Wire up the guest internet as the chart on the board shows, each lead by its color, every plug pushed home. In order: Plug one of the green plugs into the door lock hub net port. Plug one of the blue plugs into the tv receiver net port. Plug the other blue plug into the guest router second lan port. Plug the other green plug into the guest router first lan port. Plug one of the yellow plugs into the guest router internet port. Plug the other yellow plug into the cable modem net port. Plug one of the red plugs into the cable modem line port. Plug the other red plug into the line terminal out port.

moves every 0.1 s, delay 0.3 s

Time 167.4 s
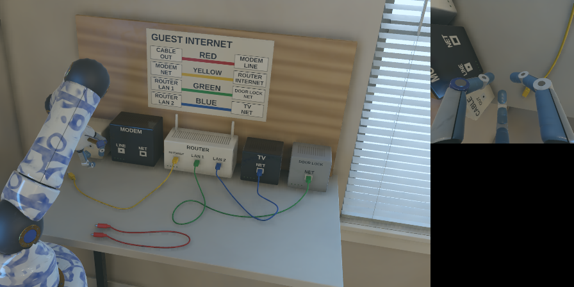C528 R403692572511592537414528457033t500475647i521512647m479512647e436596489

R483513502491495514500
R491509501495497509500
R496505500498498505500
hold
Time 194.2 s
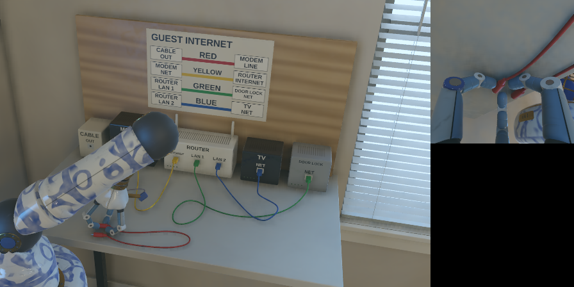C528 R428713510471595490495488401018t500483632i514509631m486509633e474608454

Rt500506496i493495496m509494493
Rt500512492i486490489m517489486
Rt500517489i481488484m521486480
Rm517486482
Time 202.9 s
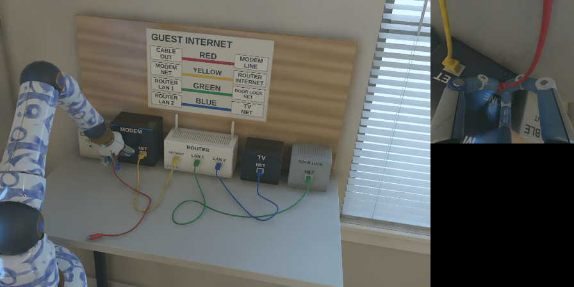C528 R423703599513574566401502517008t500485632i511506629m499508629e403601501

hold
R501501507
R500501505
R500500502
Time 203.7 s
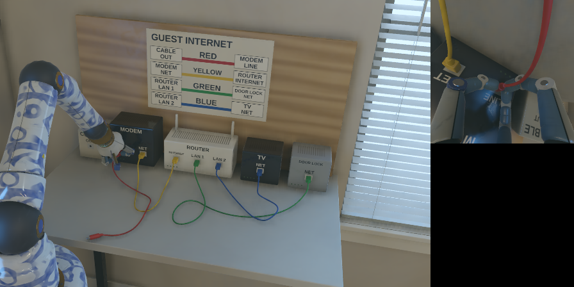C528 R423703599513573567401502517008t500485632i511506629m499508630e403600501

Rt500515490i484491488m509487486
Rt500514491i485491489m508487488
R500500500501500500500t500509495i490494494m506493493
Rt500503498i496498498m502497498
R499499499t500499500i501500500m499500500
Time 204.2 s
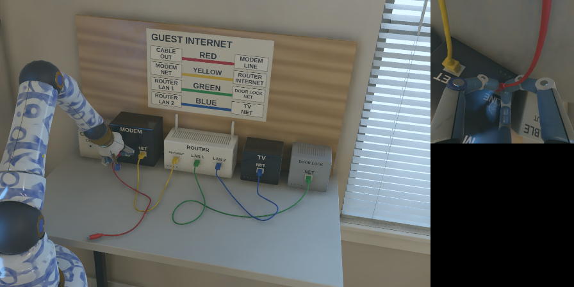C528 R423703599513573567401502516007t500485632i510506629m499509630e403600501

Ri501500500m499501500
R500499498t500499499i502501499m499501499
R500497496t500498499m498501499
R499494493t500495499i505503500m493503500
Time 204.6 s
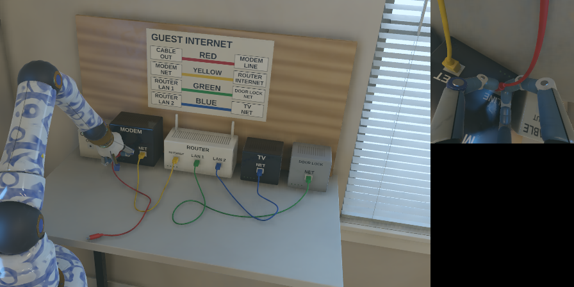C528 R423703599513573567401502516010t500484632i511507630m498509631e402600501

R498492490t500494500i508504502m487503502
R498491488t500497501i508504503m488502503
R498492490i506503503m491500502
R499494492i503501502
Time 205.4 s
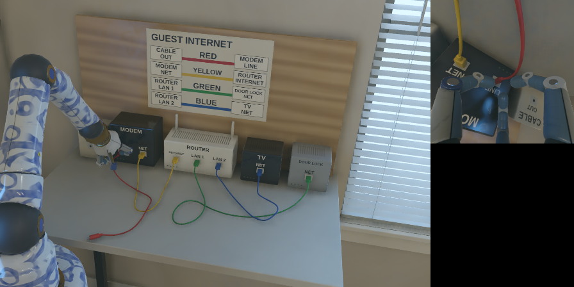C528 R422698593513573567401502516029t500478633i521512633m483511632e400594496

R500499499t500502500i498499500m501499500
R500495494499497500500t500502499i497498499m503498499
R500491488498493501500t500501500i498499500m501499500
R500487480497488502500t500502499i497498498m503498498
R500485472495483502500t500500501i500500501m499500500
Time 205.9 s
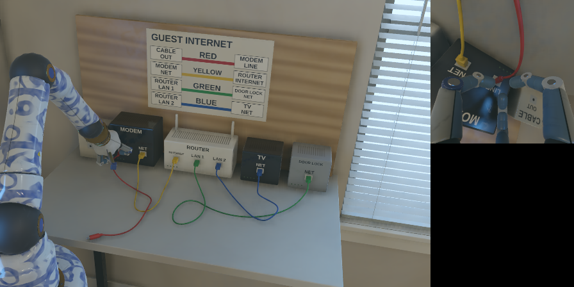C528 R422698592512573567401502516026t500479632i518511633m482511632e402593495

R501485469495481501500i501500501m499500501
R502486470495481501500i501501501
R500488471495481501500
R502489466495478501500e581521460
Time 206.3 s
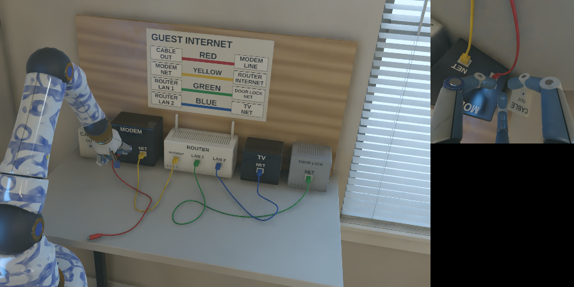C528 R422693583499577564400501497022t500480632i516509632m484509631e424587484

R503491459494473501500e582533456
R505493454493469501500e574541457
R505495452492468500500e559542463
R503499452492468499500e543538471
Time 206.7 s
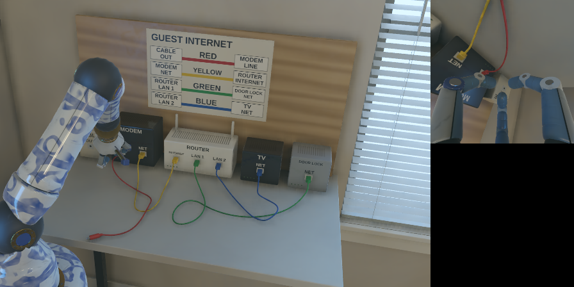C528 R421689569482581555405500468024t500480633i517510633m483510633e455593467

R503502453492468498500
R503505453492467497500
R502506454493468496500
R502508455493468495500
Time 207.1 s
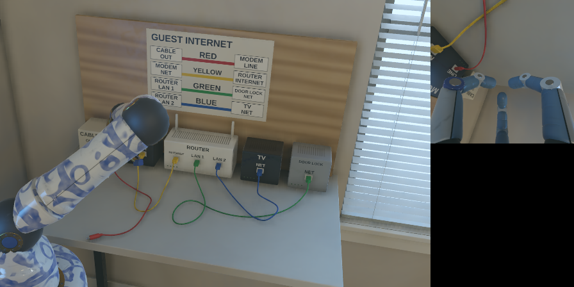C528 R423687548463587533428496430024t500480633i517510633m483510633e473607454

R502509455494468494500
R502511456495468494500
R502513457496468493500
R502515459496468494500
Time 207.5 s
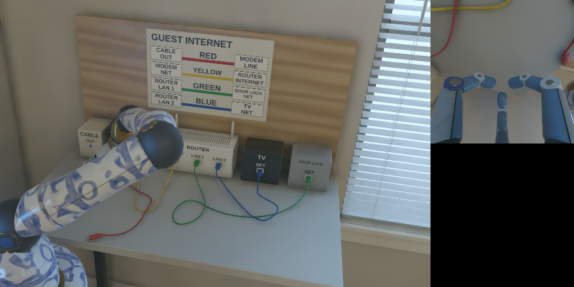C528 R424690528461592507467493406024t500480633i517510633m483510633e477612449

R502517462497468495500
R502518467498471496500
R501517474499475498500e508517501
R500514482499481499500e509520502
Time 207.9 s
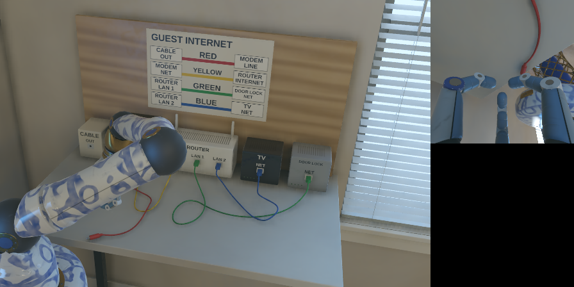C528 R425696509470595487511489401024t500480633i517510633m483510633e479614447

R501511489500487500500e507518502
R500507495500493500500e504511502
Re502505501
hold
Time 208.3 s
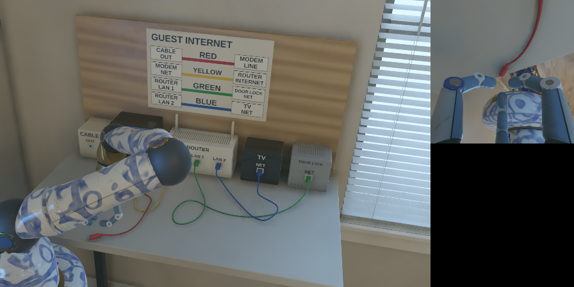C528 R426703499479595477542488410024t500480633i517510633m483510633e482621447

hold
R500501500
R500503500
R500504500
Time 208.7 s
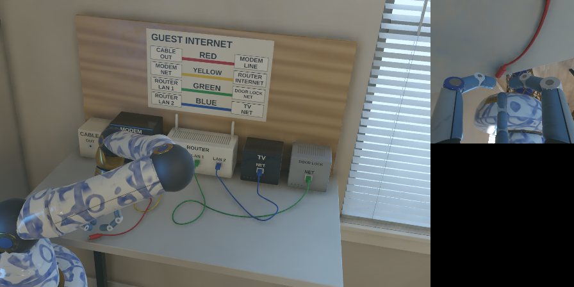C528 R426704498480595477546488412024t500480633i517510633m483510633e482623448

R501505500500499500500
R501505500
R501505500
R500505499
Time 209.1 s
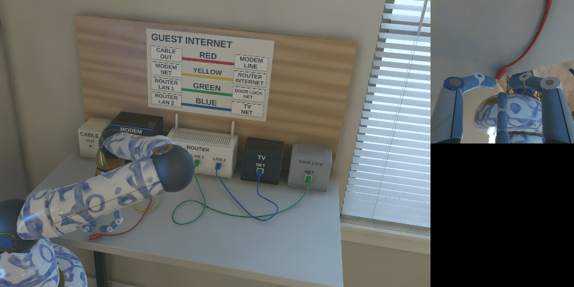C528 R426706498480595476546488412024t500480633i517510633m483510633e483623448

R500505499
R500505500
R501505500
R501505500
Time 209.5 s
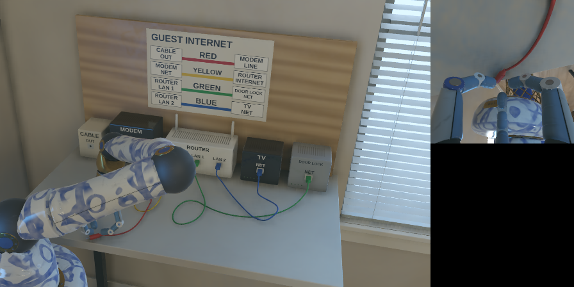C528 R426708498480595476546488412024t500480633i517510633m483510633e483625449

R500505500
R500505500
R500505500
R500505499
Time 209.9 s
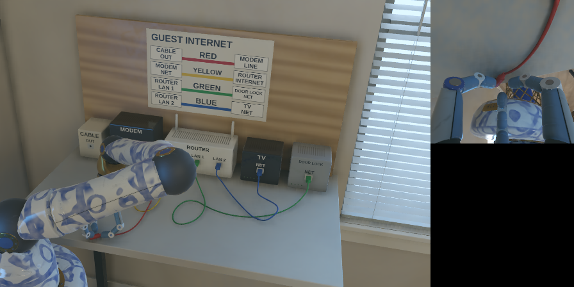C528 R426710498480595476546488412024t500480633i517510633m483510633e483626449

R499504499
R498503499
R497502499
R497503499
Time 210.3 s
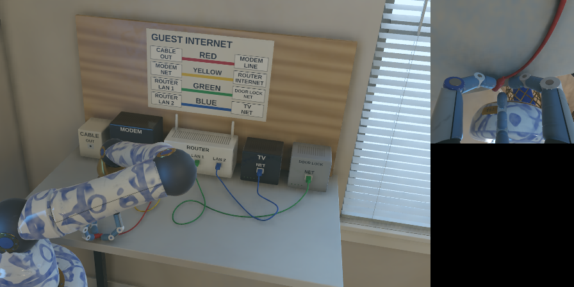C528 R426712498480595476546488412024t500480633i517510633m483510633e484627450

R501499501
hold
Ri501500501
hold
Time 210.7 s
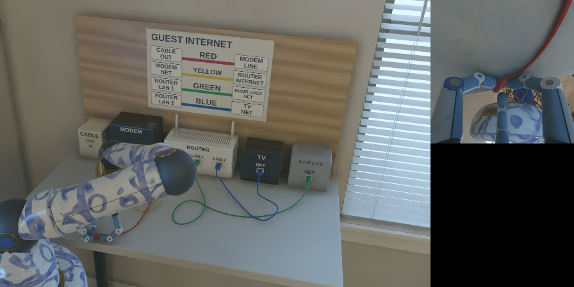C528 R426713498480595476546488412024t500480633i516510632m483510633e483626450

R500500500
hold
R500501500
R500502500
R499503500t500506500i496497500m505498500
hold
Rm505497500
Rt500499500m500499500
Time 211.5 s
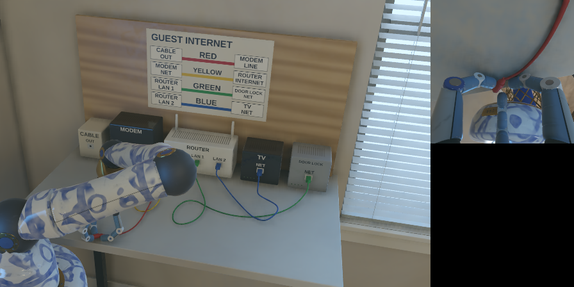C528 R426713498480595477546488412023t500480633i516510632m483510633e483627450

Rt500505496i494495496m508494494
Rt500512491i486491488m515490486
Rt500517488i481488482m521487480
Rt500514491i486490488m514489487
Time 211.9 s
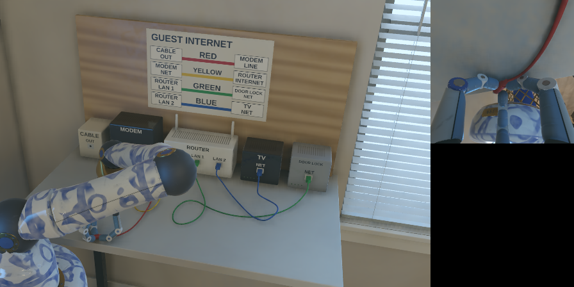C528 R426713498480595477546488412015t500484633i513508632m487509633e483627450

R500499500t500511494i489491491m508490492
R500497500t500511494
R500493500t500512494
R500487500
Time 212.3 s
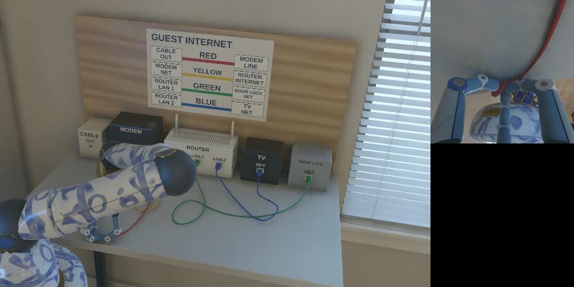C528 R426714498480595476546488412008t500486631i509508630m496509629e484627450

R500482500
R500478500
R500479500e498493495
R500483500t500514492i486489488m509488489e501500495
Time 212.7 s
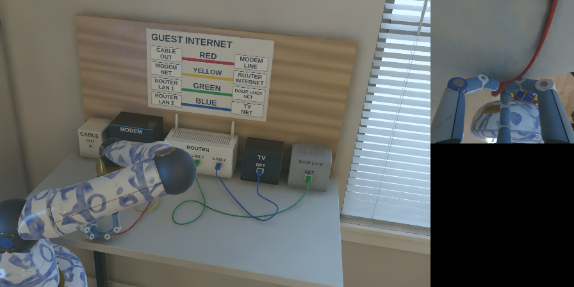C528 R426709498480595477546488412008t500486631i509508630m496509630e483624449

R500489500t500515490i484488486m511487487e502503497
Rt500515491i485489487m511487488e501502500
Rt500512493i488490490m508489491
hold
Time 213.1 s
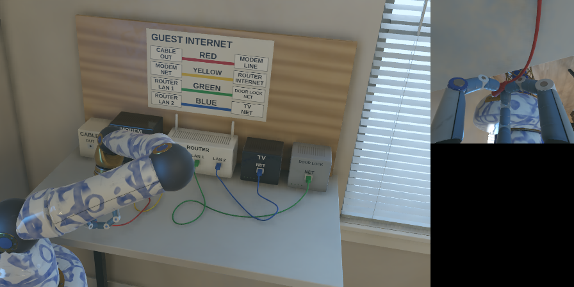C528 R426701498480595477546488412008t500486631i509508630m496509630e483623447

Ri487490489m508488490
R500498501500502500500
R499495503500505500500
R496492508500511500500
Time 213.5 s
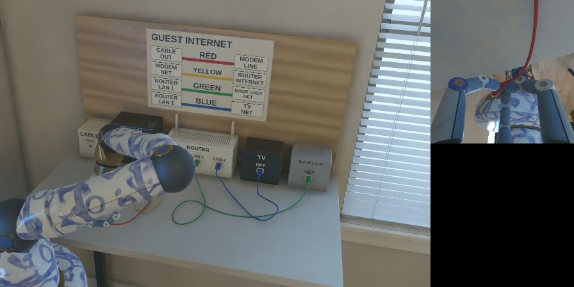C528 R426701498480595476546488412008t500486631i509508631m496509630e483623447

R492489514500518500500
R489487523500523501500
R486488531500528502500t500513492i486489488m509488489
R484491537501531503500
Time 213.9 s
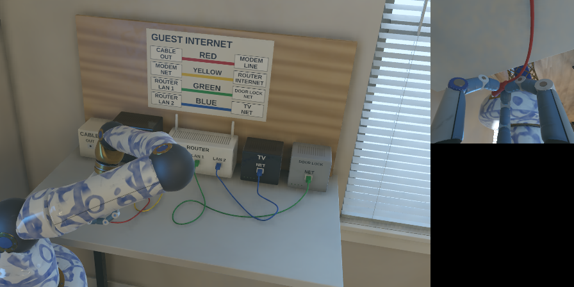C528 R425699501477595479536488407008t500486631i509508631m496509630e482620447

R482495541502532504500t500515491i484488486m511487487
R481498544503532505500t500517489i483487483m513486484
R480501546504532505500i482487482m514485483e492495518
R480502547505532504500e488491520
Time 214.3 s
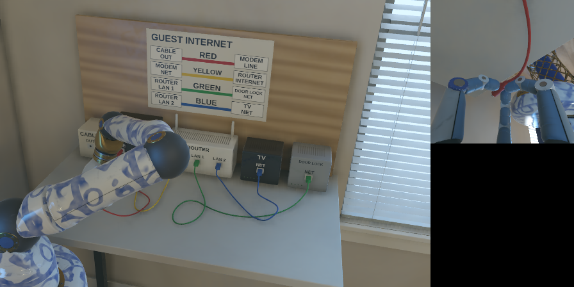C528 R418694515468594491495489401007t500486631i509508631m496509630e478616453

R480504549505532503500e482486525
R480506550506532503500
R480508551506533503500
R480509552507533502500
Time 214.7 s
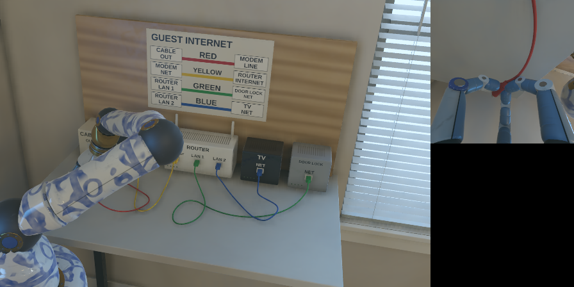C528 R410695535464592511451492413007t500487631i509508631m497509630e473612463

R479511554507532501500
R480511554507532500500e432474542
R482512555507532499500
R483511555506531499500
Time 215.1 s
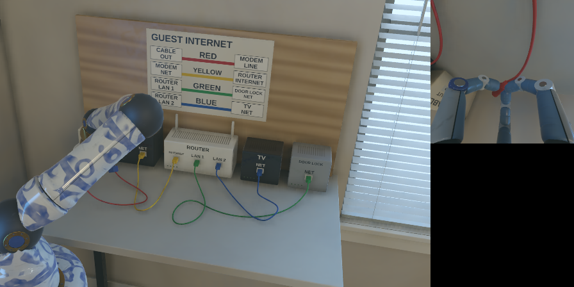C528 R401699558472590534417495445007t500487631i509508631m497509630e455602479

R485510553506530498500
R489510547506527497500e447514531
R492508539505522497500
R497506529504516498500
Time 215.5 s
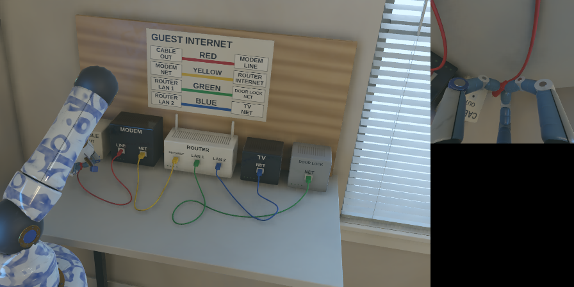C528 R394704582491587549401497487007t500487631i509508631m497509630e427600497

R499504518503510498500
R500502509502505498500
R500501503501502499500t500516490i483488485m512486485
Rt500513493i487490489m508488490
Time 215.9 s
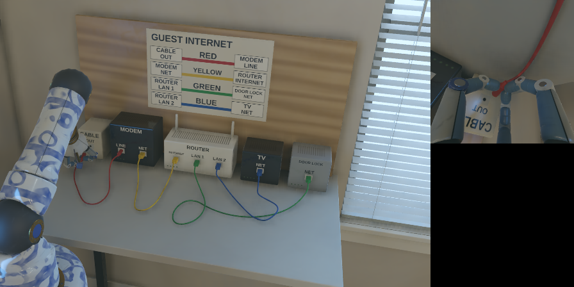C528 R392707597508584554401500515007t500487631i508508631m497509630e417607505

hold
hold
R501499501t500513492
R503498502
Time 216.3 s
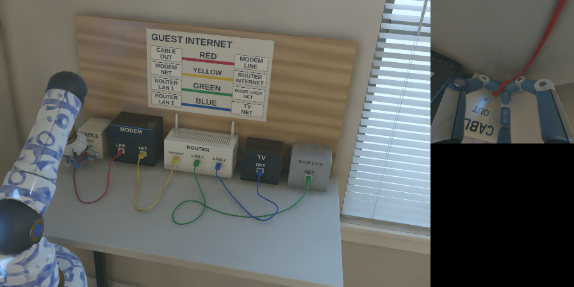C528 R392708598510583555402501518007t500487632i508508631m497509631e415608505

R504498502500499499500
R503498502
R503497503
R503497503
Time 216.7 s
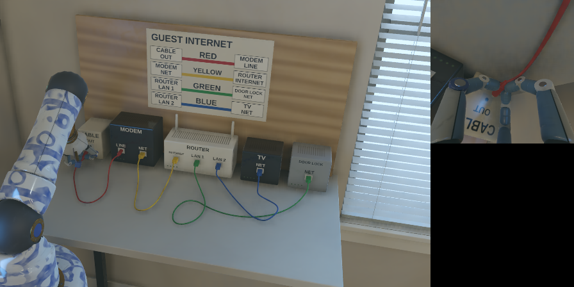C528 R393707599511583555402501517007t500487632i508508631m497509631e416608505

R503497503500499500500
R503498503
R503498502
R502499502
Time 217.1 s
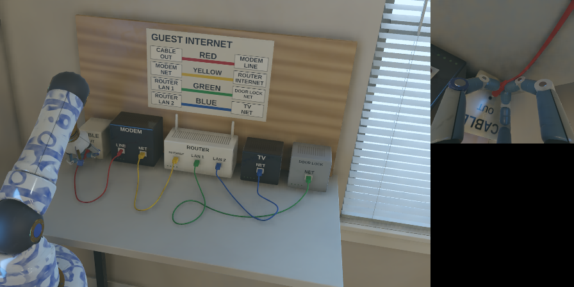C528 R394706600510583555401502516007t500487632i508508631m497509631e417608505

R500500503
R500501503
R500500503
R500500503
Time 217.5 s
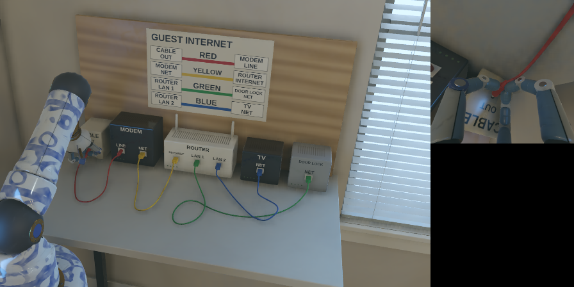C528 R395706601510583555401502516007t500487632i508508631m497509631e417609506

R499500503
R499500503
R500500502
R500500502
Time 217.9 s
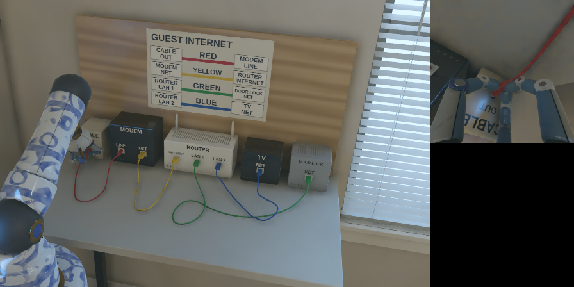C528 R395706602510583555401502516007t500487632i508508631m497509631e417610506

R500500503
R500500504
R500499499t500514491i486489487m510487487
R500499499i485488486m510486487
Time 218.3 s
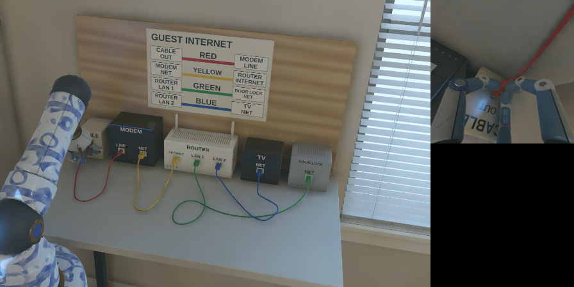C528 R394706603510583555401502516007t500487632i509508631m497509631e417611507

hold
hold
hold
hold
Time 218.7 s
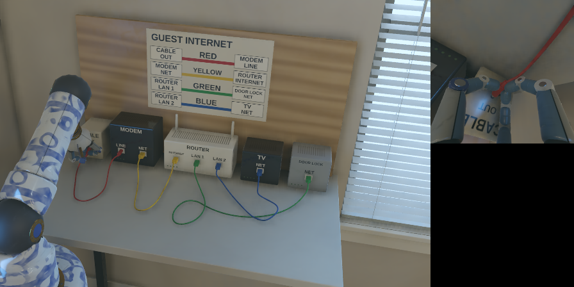C528 R394706603510583555401502516007t500487632i508508631m497509631e417610507

R501499501t500513492i487490489m508487489
R501498501501500499500
R501496501503500499500t500514491i485488487m510486487
R501495501505500499500t500516489i484487484m512485485
R502494502505500499500t500518487i482486482m514484482
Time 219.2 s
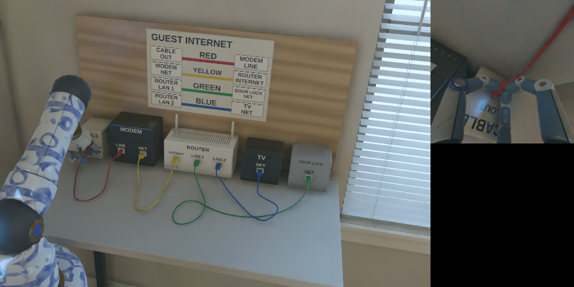C528 R394706603511583555401502516007t500487632i509508631m497509631e417610507

R501493502505500499500
R501493503506500499500
R500492504506499499500i480487482m512485483
R500492504506499499500
